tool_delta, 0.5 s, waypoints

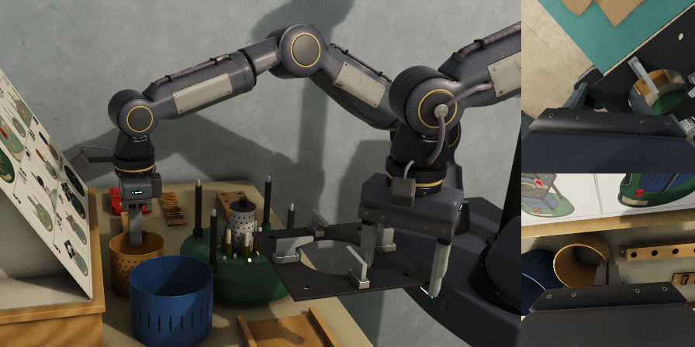R -196 475 939, 0 100 0, -27 0 96, 2. L 192 365 649, 1 100 1, -88 0 47, 75. Base. Camera 546, 2 35 94, 100 -5 0

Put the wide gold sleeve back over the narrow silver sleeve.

R487500398500500500498 L500500499499500500490 B500500500
